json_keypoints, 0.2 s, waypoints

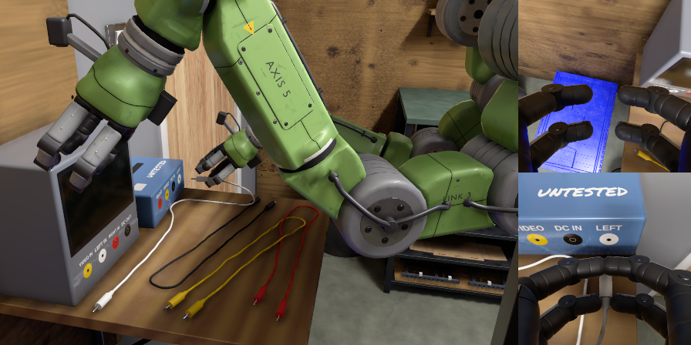R 604 -180 915, 78 7 -62, 9 -100 0, 0, tips 18 -5 132, 18 5 132, -18 12 131, -18 -11 131. L 576 337 1136, 60 8 -80, 14 -99 1, 19, tips 18 18 131, 18 -18 131, -18 -18 131, -18 18 131. Base. Camera 288 749 1324, 18 -91 -38, -98 -20 1
{"right": {"points": [510.3, -188.5, 989.7, 603.1, -170.1, 915.2, 604.8, -190.0, 915.1], "thumb": [18.4, -5.1, 131.8], "index": [18.4, 5.2, 132.2], "middle": [-18.4, 12.1, 130.6], "ring": [-18.4, -10.6, 131.0]}, "left": {"points": [504.4, 327.6, 1231.4, 578.9, 317.4, 1135.8, 573.6, 356.3, 1135.6], "thumb": [18.4, 17.7, 130.6], "index": [18.4, -17.6, 130.7], "middle": [-18.4, -17.6, 130.7], "ring": [-18.4, 17.6, 130.7]}, "base": [0.0, 0.0, 0.000]}

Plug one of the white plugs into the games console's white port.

{"right": {"points": [515.7, -188.1, 984.7, 609.3, -174.3, 910.2, 610.2, -194.3, 910.3], "thumb": [18.4, 11.5, 118.3], "index": [18.4, -20.6, 111.6], "middle": [-18.4, -10.8, 114.7], "ring": [-18.4, 12.4, 114.6]}, "left": {"points": [504.5, 328.0, 1231.0, 578.9, 317.6, 1135.4, 573.6, 356.8, 1135.2], "thumb": [18.4, 17.1, 129.9], "index": [18.4, -17.5, 131.1], "middle": [-18.4, -17.5, 131.1], "ring": [-18.4, 17.5, 131.1]}, "base": [-0.1, -0.2, 0.000]}
